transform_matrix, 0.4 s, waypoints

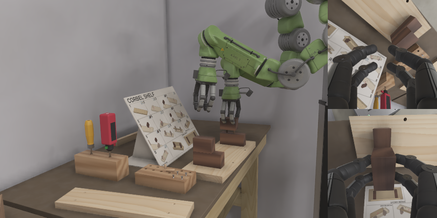R 314 -93 129, 2 2 -100, 42 91 2, 30, tips 18 -21 143, 18 25 144, -18 25 144, -18 -21 143. L 441 88 222, 14 4 -99, -26 97 0, 18, tips 19 17 146, 18 -17 147, -18 -17 147, -18 16 147. Base. Camera 481 1224 420, 9 -98 -17, -100 -9 -4
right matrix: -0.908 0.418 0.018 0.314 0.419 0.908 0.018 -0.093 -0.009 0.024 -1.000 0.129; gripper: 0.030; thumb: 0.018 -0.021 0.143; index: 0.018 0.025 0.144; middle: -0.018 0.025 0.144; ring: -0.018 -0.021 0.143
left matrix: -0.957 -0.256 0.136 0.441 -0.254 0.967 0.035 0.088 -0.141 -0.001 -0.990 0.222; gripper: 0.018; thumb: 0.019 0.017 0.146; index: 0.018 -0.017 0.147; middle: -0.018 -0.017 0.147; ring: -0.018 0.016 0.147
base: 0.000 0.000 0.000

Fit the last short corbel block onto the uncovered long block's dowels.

right matrix: -0.908 0.418 0.018 0.314 0.418 0.908 0.017 -0.092 -0.009 0.023 -1.000 0.125; gripper: 0.016; thumb: 0.018 0.027 0.110; index: 0.018 -0.038 0.083; middle: -0.018 -0.038 0.081; ring: -0.018 0.039 0.086
left matrix: -0.957 -0.258 0.132 0.441 -0.256 0.966 0.036 0.088 -0.137 0.001 -0.991 0.222; thumb: 0.019 0.016 0.146; middle: -0.018 -0.016 0.147
